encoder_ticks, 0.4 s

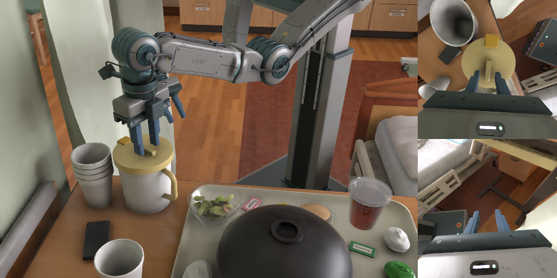R joints 11 -4 98 45 -103 104, 516 -61 825, 0 74 -68, 100 0 0, 35. L joints 63 0 49 -2 -112 103, 789 240 1001, 0 2 -100, -97 -23 -1, 35. Torso joints 767. Camera 1139 899 1506, -51 -65 -56, -79 62 -1
2171,2003,3168,2559,874,3230,35,2760,2044,2610,2030,778,3218,35,767

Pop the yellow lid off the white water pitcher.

2171,2003,3168,2559,874,3230,35,2722,2149,2676,2307,787,3237,35,767
